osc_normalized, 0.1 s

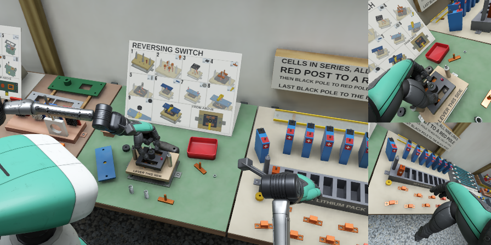R 535 -309 1069, 0 0 -100, 100 0 0, 96, tips 15 -12 123, 21 106 124, 4 106 125, -13 107 122, -28 104 102. L 503 179 945, -1 -27 -96, -100 1 1, 20, tips 14 -22 125, 15 -71 126, 6 -43 74, -10 -41 66, -22 -39 59. Base. Camera -41 -550 1926, 50 52 -69, 68 -73 -5

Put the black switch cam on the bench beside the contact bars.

[0.000, 0.000, 0.000, 0.000, 0.000, 0.000, -1.00, 0.000, 0.000, 0.000, 0.000, 0.000, 0.000, 0.000, 0.000, 0.000, 0.000, 0.000, 0.000, 0.000, 0.000, 0.000, 0.000, 0.000, -0.003, 0.000, 0.000, 0.000, 0.60, 0.000, 0.000, 0.000, 0.000, 0.000, 0.000, 0.000, 0.000, 0.000, 0.000, 0.000, 0.000, 0.000, 0.000, 0.000, 0.000, 0.000, 0.000]
